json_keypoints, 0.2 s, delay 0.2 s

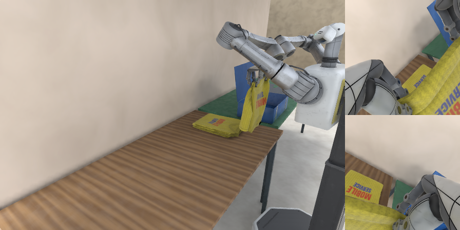R 469 -169 400, 9 -1 -100, 100 -4 9, 3, tips 16 34 135, 26 54 136, 2 53 136, -11 49 130. L 429 16 398, 9 -1 -100, -100 4 -9, 4, tips 16 -35 135, 26 -54 136, 6 -56 136, -11 -53 132. Base. Camera -309 1283 741, 72 -59 -36, -64 -77 -2
{"right": {"points": [458.8, -167.2, 519.6, 457.6, -168.1, 399.1, 480.6, -169.1, 401.1], "thumb": [15.8, 34.0, 134.9], "index": [26.2, 53.8, 135.7], "middle": [2.1, 52.9, 135.9], "ring": [-11.2, 49.0, 130.3]}, "left": {"points": [418.7, 17.1, 517.2, 417.0, 16.2, 396.6, 441.0, 15.3, 398.7], "thumb": [15.9, -35.0, 134.8], "index": [25.5, -54.2, 135.8], "middle": [5.8, -56.3, 135.7], "ring": [-11.4, -52.5, 131.8]}, "base": [0.0, 0.0, 0.000]}

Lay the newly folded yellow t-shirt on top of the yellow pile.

{"right": {"points": [459.0, -170.6, 519.7, 459.3, -171.5, 399.2, 479.3, -172.3, 401.0], "thumb": [20.8, 73.9, 117.5], "index": [19.2, 32.4, 125.0], "middle": [5.3, 41.7, 129.9], "ring": [-11.0, 47.0, 129.2]}, "left": {"points": [418.4, 14.9, 517.5, 418.8, 14.2, 397.0, 438.7, 13.4, 398.8], "thumb": [20.9, -74.0, 116.8], "index": [18.9, -31.8, 124.6], "middle": [5.6, -45.2, 129.8], "ring": [-11.1, -47.8, 129.3]}, "base": [0.1, 0.3, 0.000]}
